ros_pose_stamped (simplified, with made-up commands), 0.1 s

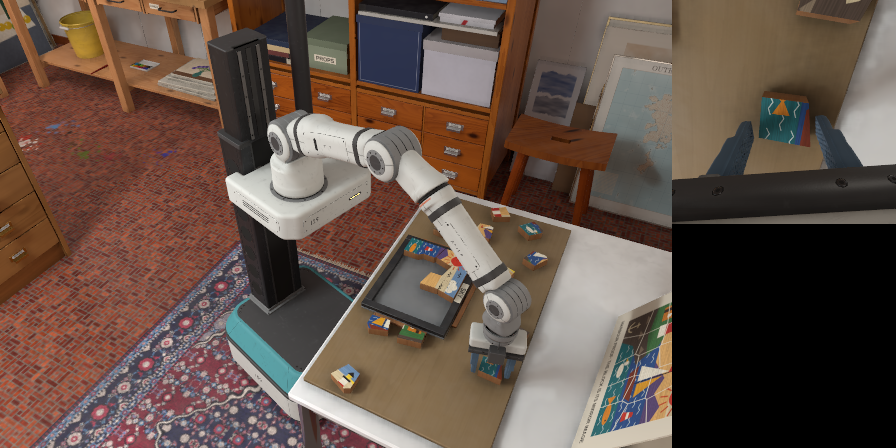R 767 -57 39, 0 0 -100, 84 54 0, 61. Base. Camera 1089 -761 1078, -58 50 -65, 68 73 -4
pose: {position: {x: 0.7666, y: -0.0572, z: 0.0388}, orientation: {x: -0.477, y: -0.879, z: 0.001, w: 0.001}}
gripper: {position: 0.0606}
base: {forward: 0.0000, left: 0.0000, turn_left: 0.000}

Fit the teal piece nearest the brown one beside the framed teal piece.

pose: {position: {x: 0.7668, y: -0.0572, z: 0.0387}, orientation: {x: -0.477, y: -0.879, z: 0.001, w: 0.001}}
gripper: {position: 0.0366}
